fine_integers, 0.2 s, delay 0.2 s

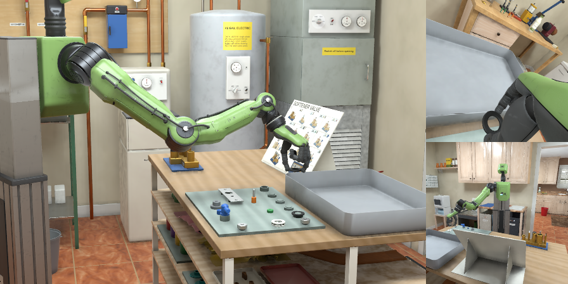R 590 -523 960, 0 -2 -100, 46 -89 1, 22, tips 15 21 124, 15 72 125, 6 44 68, -10 41 61. Base. Camera -851 -1831 1401, 63 75 -18, 77 -64 0
58985,-52262,96024,30392,7366,-100,2194,1486,2094,12441,1460,7170,12520,636,4408,6815,-980,4118,6091,0,0,0

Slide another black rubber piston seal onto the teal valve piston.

59628,-52213,99002,30294,7481,-18,697,1504,2555,12369,1500,6802,12457,635,4413,6811,-982,4059,6086,-2,0,1
